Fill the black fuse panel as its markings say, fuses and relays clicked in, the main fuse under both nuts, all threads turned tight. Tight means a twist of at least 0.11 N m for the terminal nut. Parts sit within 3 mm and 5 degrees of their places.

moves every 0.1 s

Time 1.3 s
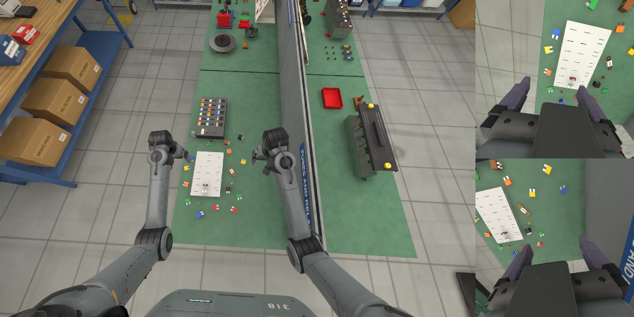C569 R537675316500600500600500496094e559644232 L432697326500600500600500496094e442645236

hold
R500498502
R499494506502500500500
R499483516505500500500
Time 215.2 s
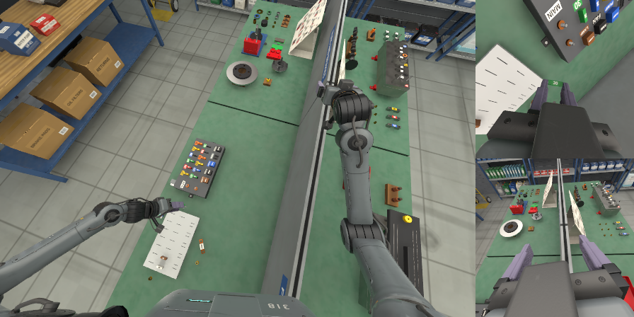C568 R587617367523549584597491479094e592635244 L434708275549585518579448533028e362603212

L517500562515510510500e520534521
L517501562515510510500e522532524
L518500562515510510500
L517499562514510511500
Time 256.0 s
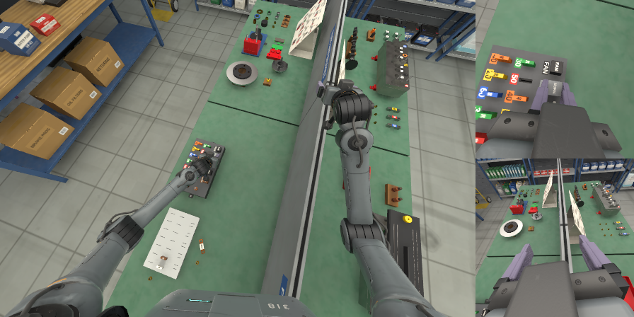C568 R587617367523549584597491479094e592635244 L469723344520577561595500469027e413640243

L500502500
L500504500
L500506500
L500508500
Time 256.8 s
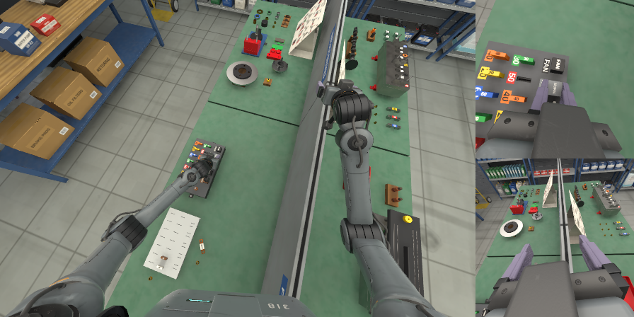C568 R587617367523549584597491479094e592635244 L469727344520576562595500469027e416641243

L499516496
L498519496
L498520496
hold
L498515496
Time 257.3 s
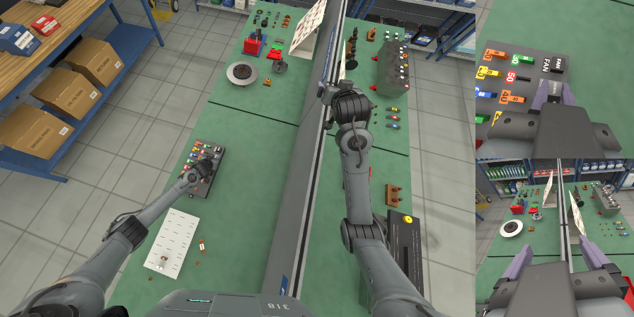C568 R587617367523549584597491479094e592635244 L469728344520576562595500469027e416641243

L499512496
L500506497
L500501499e498498504
L501500499
hold
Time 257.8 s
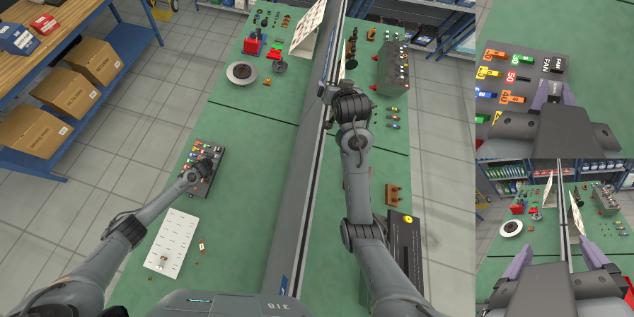C568 R587616367523549584597491479094e592635244 L469727344520576562595500469027e416640244

L500499499
hold
L500499499499500500510
hold
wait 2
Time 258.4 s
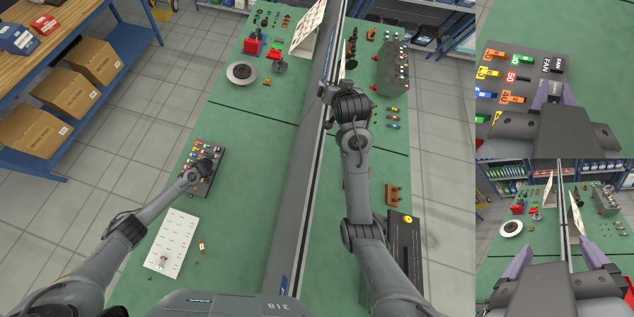C568 R587616367523549584597491479094e592635244 L469727344520577561595500469027e416640244

hold
hold
hold
L500495500
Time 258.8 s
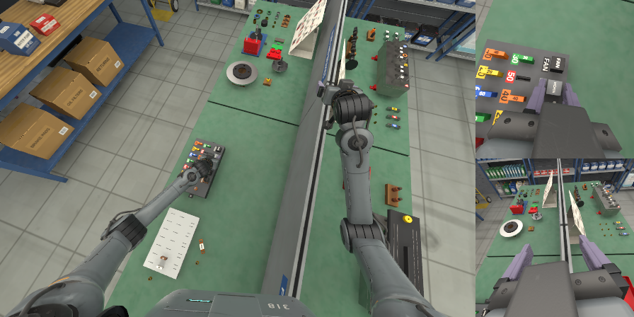C568 R587616367523549584597491479094e592635244 L469727344520577561595500469037e415640244

L500488499
L499480496500500499500
L498476489499499499500
L496483473496496498500
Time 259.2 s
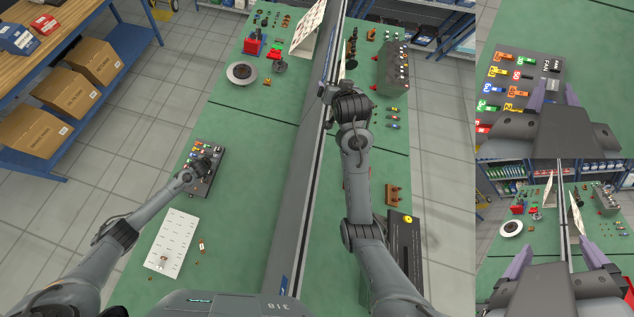C568 R587616367523549584597491479094e592635244 L469718340520577560596499471037e410640241

L495493459494494497500
L493500447492492496500e478501466
L492501441491491496500e478499463
L491502438491491496500e479497461
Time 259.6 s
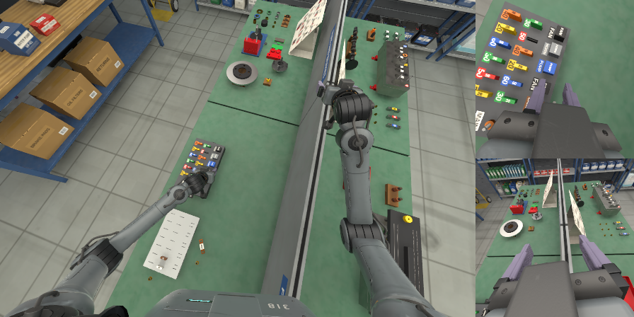C568 R587616367523549584597491479094e592635244 L465717316517583553598490483037e401640226

L492502438492490496500e481495461
L491502438492490497500
L491501438491490497500
L491501438491490497500
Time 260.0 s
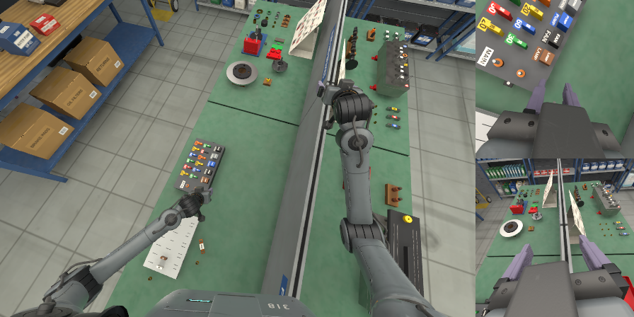C568 R587616367523549584597491479094e592635244 L462718289514589544599484500037e393637209

L492502438492490497500
L492502438492489498500e485484470
L492501438492489498500e485483473
L491501439492489498500
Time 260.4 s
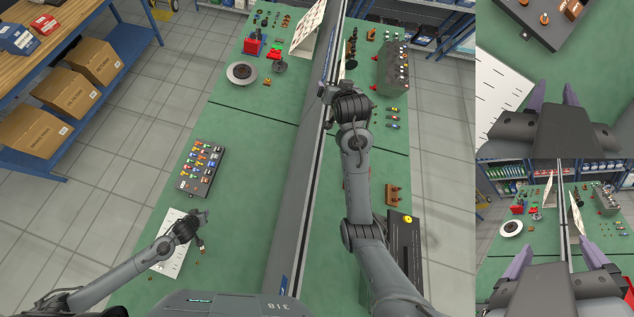C568 R587617367523549584597491479094e592635244 L458718261512593535596481518037e386630195

L491502437492489499500
L491501437492489499500
L491501438492489499500
L491501438493489499500e493482478
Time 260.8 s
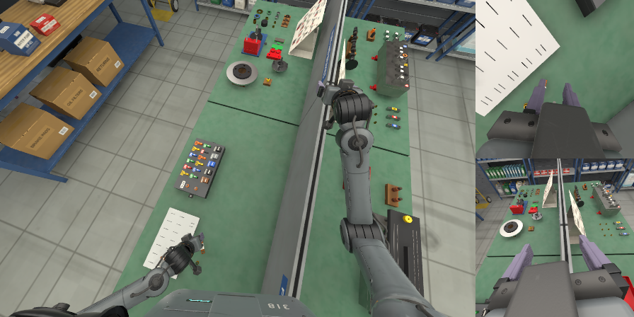C568 R587616367523549584597491479094e592635244 L454719234508596525591483537037e382622182

L492501438493489500500
L491501438492489500500
L492501438492489500500
L491500438493489501500
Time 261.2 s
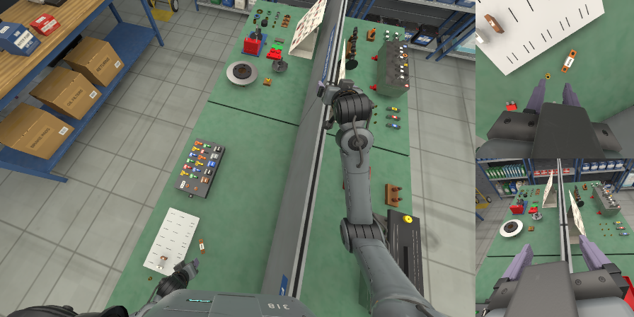C568 R587616367523549584597491479094e592635244 L451719206505599515584488553037e381615173

L491501438493488501500e501484480
L491505437493488501500e503487482
L491511439493489501500e503493489
L493521443493490502500e506502495
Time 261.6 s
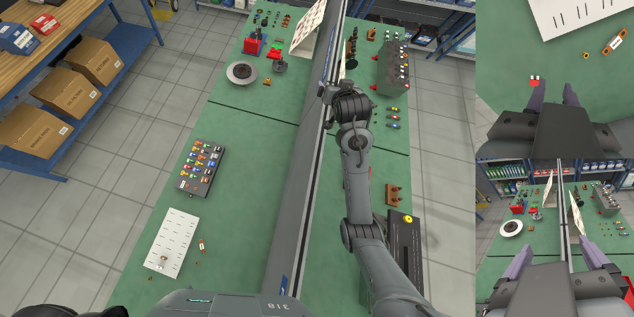C568 R587616367523549584597491479094e592635245 L447722179502600505573495568037e382609165

L493529451495491502500e512507493
L496530465496493501500
L498525479
L498516493499499500500
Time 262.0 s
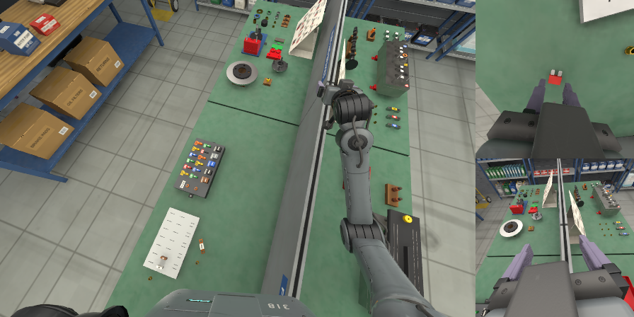C568 R587616367523549584597491479094e592635244 L445734165500600500567500574037e387612162

L499508499
hold
hold
L500500500
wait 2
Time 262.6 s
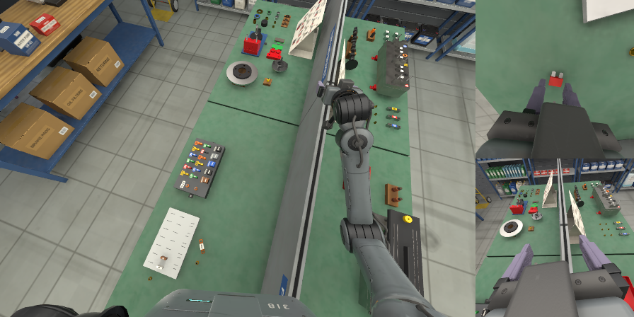C568 R587616367523549584597491479094e592635244 L445735165500600500567500574037e388613162

L501502500500501500500
L501504501
L501508501500501500500
L500512500500502500500
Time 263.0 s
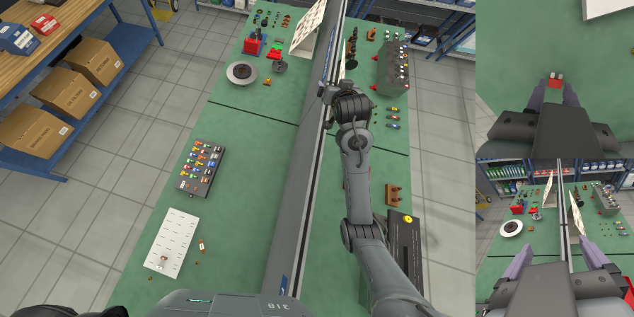C568 R587616367523549584597491479094e592635244 L445738166500600500568500573037e389615162

L501513500
L501512500
L500507500
L499503500
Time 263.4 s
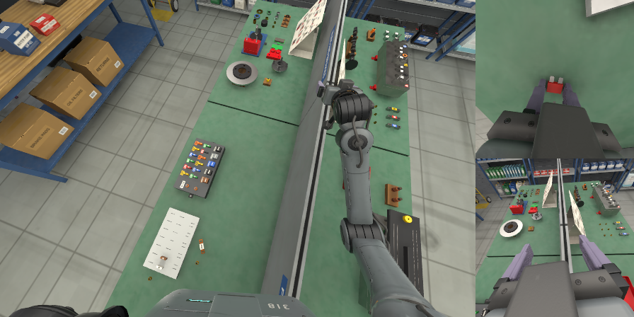C568 R587616367523549584597491479094e592635244 L446742166500600500569500573037e391617163

hold
hold
hold
L500500500500500500463
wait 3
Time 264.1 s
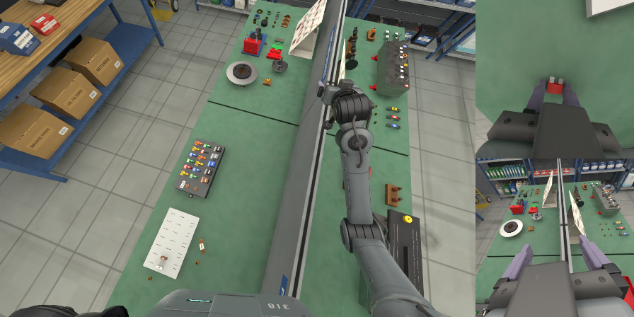C568 R587616367523549584597491479094e592635244 L445742166500600500569500573037e391617163

hold
hold
L500497500
L500492500
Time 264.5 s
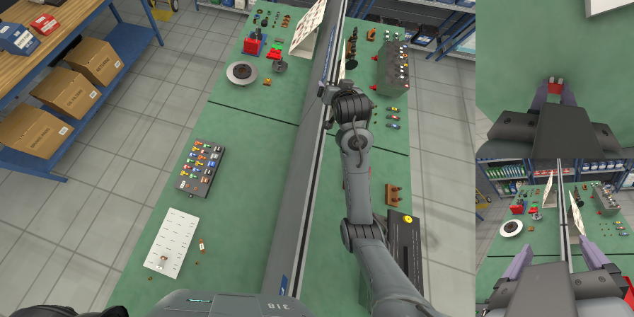C568 R587616367523549584597491479094e592635244 L446741166500600500569500573028e391617163

L500484499
L500477500
L500478501500504500500e488491504
L499488502500510500500
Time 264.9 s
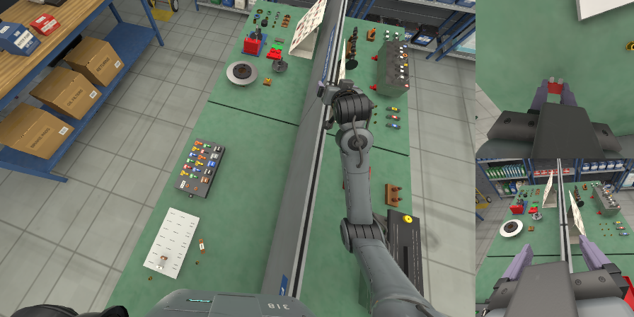C568 R587616367523549584597491479094e592635244 L445733166500600500572500569028e387613163

L499497505500520500500
L499500507500531500500
L498501509500539500500
L497501509500543500500
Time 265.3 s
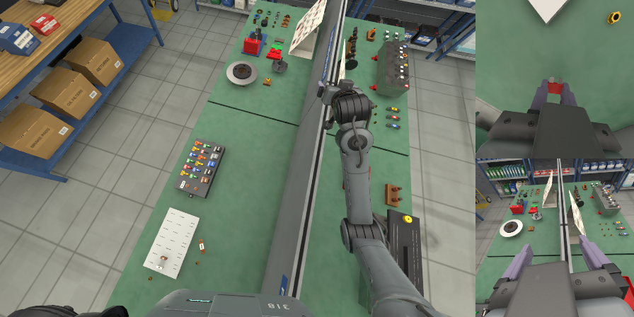C568 R587617367523549584597491479094e592635244 L445733169500600500596500526028e384615169

L497501509500543500500
L497501509500543500500e492508523
L498502509500544500500
L497502510500545500500
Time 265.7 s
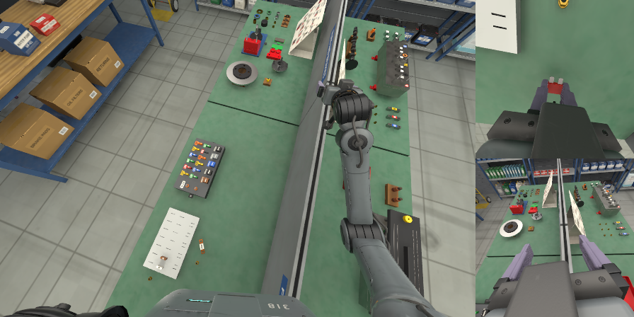C568 R587616367523549584597491479094e592635244 L443733173500600500592500461028e380618178

L498501508500544500500
L498501508500542500500
L498504508500536500500
L498509506500527500500
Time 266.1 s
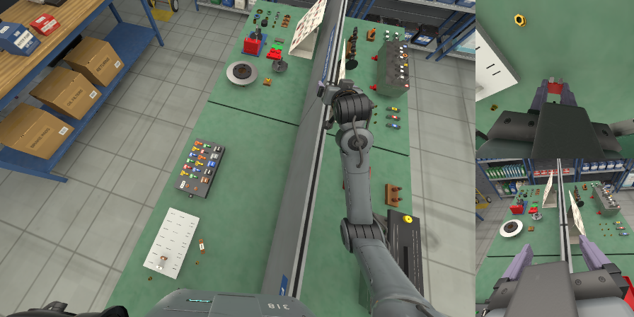C568 R587616367523549584597491479094e592635244 L442735176500600500555500416028e378620186

L499514503500517500500
L500518501
L500516500500502500500
L500510501
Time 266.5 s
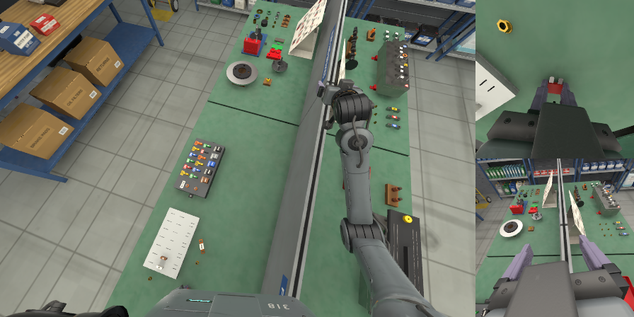C568 R588616367523549584597491479094e592635244 L442742177500600500545500411028e381623187

L500505500
hold
L500500500
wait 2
L500500500500500500510
L500500500500500500509
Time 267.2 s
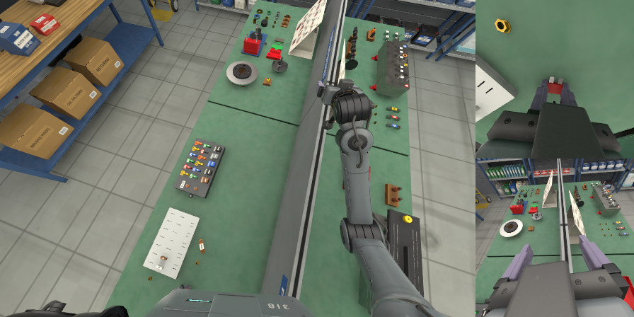C568 R587616367523549584597491479094e592635244 L442742177500600500545500411028e381624187

hold
hold
L500497500
L500492500e496498504
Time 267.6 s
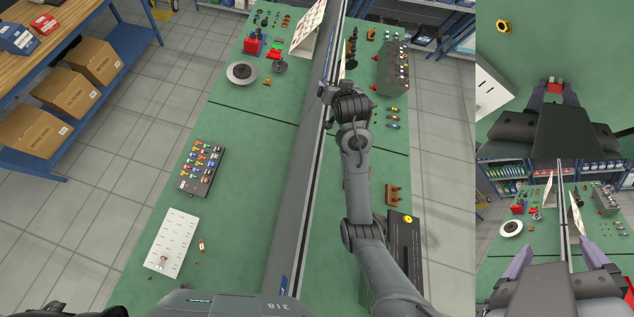C568 R587616367523549584597491479094e592635244 L442742177500600500545500411037e381623187

L500485500
L500477501
L499477499500504500500
L500487499501510498500
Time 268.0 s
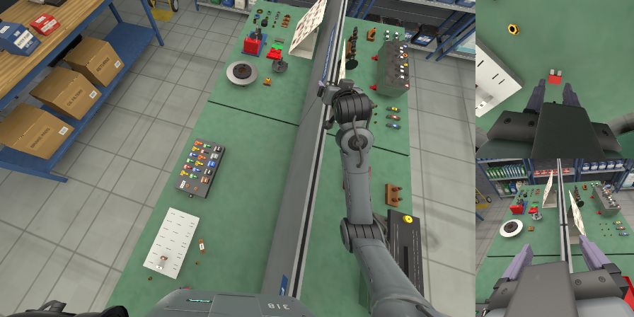C568 R587616367523549584597491479094e592635245 L442733177501600500541500409037e377620189

L501495501503519495500
L500498501506529493500
L499499500509536492500
L500499499510540492500
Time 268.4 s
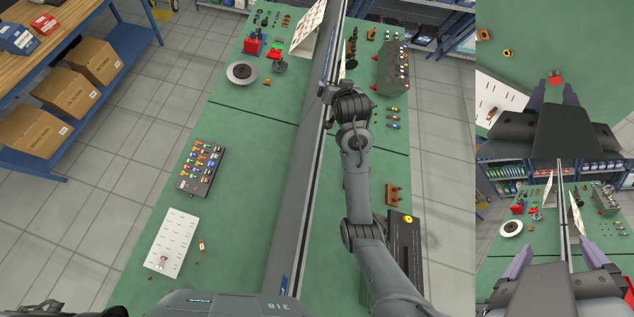C568 R587616367523549584597491479094e592635245 L442732177511599506504506400037e375618192

L500498499512541492500
L500498500514541493500
L500498500516540494500
L500498500518540495500e499500509
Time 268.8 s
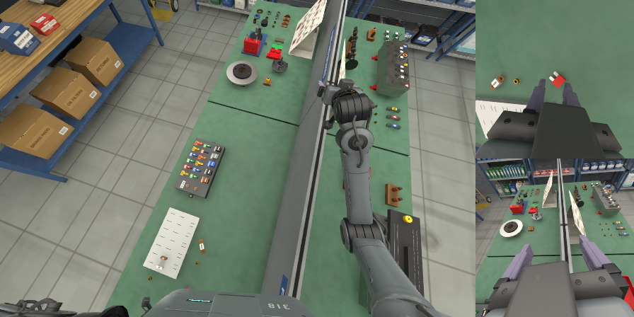C568 R587616367523549584597491479094e592635244 L442731177530594516442531425037e372617196

L499497500519539496500
L500497501521538497500
L500497500523537497500
L500497500524536498500
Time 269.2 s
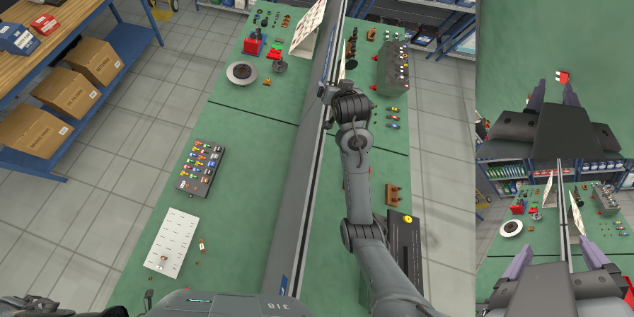C568 R587617367523549584597491479094e592635244 L442730177544587523417549473037e373618198

L499497500526535499500
L499497499527534500500
L500497499529533501500
L500497500530532501500
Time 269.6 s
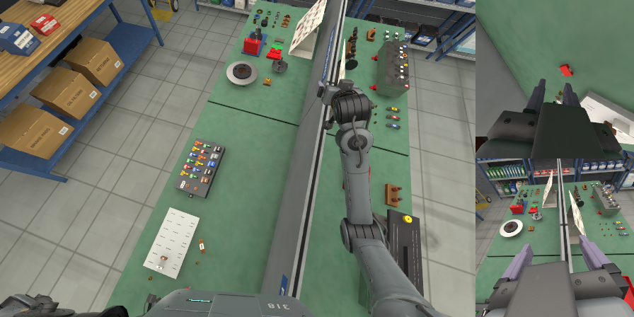C568 R587617367523549584597491479094e592635244 L442728177559574531422543546037e375620198

L499496500531530502500e511512499
L499496500532528503500
L500498500529524503500
L500501499523518502500
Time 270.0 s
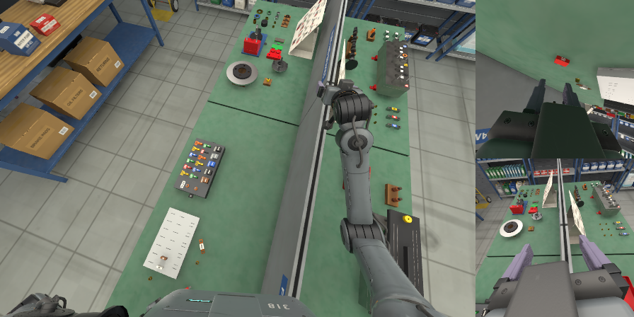C568 R587617367523549584597491479094e592635244 L441727177570562536448510585037e380625197

L499505499516512501500
L500510500508505501500
L500510501503501501500
L500507500
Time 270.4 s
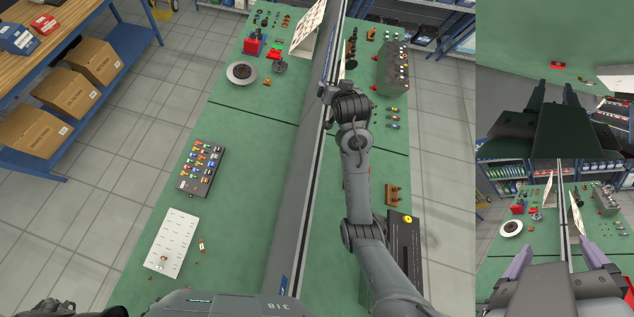C568 R588617367523549584597491479094e592635244 L441731177572559537455499589037e385629193

L500504500
L500502500
hold
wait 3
L500502500
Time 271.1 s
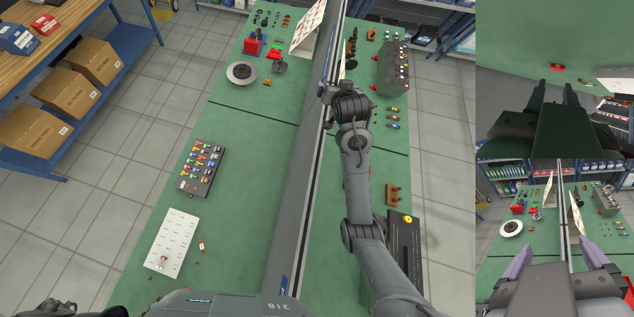C568 R587617367523549584597491479094e592635244 L441731177572559537454500589037e386629192

L500506500
L501511499
L501516499
L501516500
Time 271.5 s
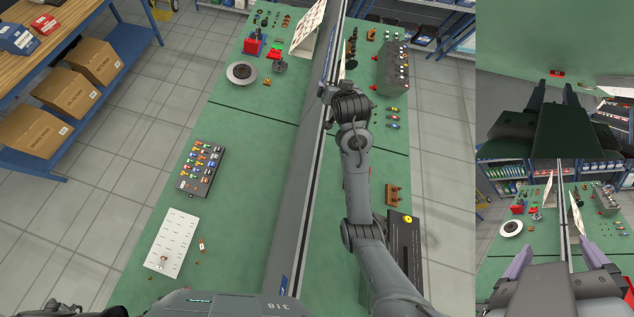C568 R588617367523549584597491479094e592635244 L442736176572559537454500589037e390632189

L500513500
L499509500
L500505500
hold
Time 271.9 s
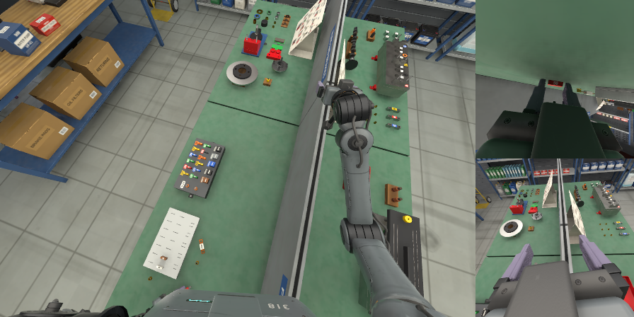C568 R587617367523549584597491479094e592635244 L442740176572559537454500589037e394634186

hold
hold
L500501500500500500463
hold
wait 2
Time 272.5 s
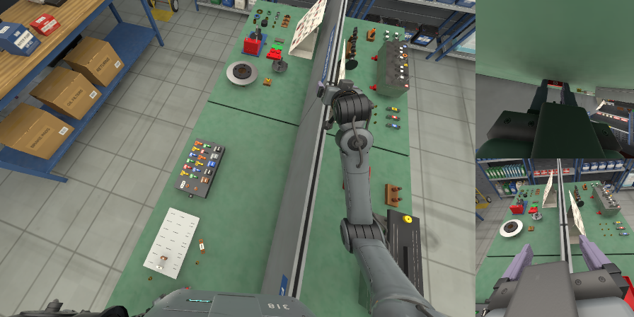C568 R587617367523549584597491479094e592635244 L441740176572558537454500589028e395634186

hold
hold
L500499501
L500495501
L500483501
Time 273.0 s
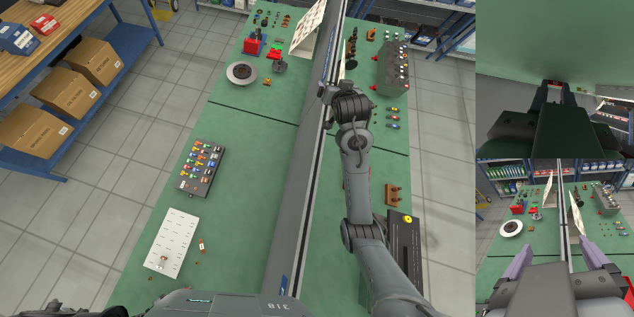C568 R588617367523549584597491479094e592635244 L442738177572559537454500589028e393633187

L500467500
L499455501499500500500
L500450502e462470522
L501457511496496498500
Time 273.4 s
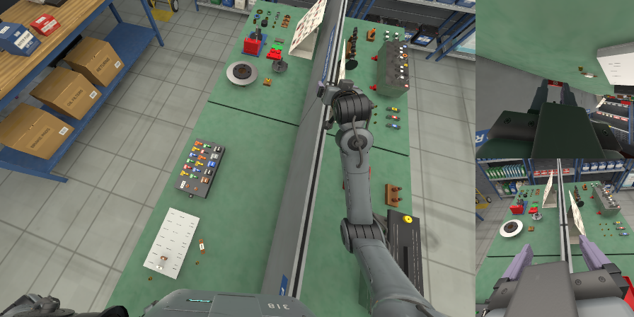C568 R587617367523549584597491479094e592635244 L441719177571560537453501588028e378623197

L503472524490490495500
L504486540483483493500
L505496553477477492500
L505500561475473491500
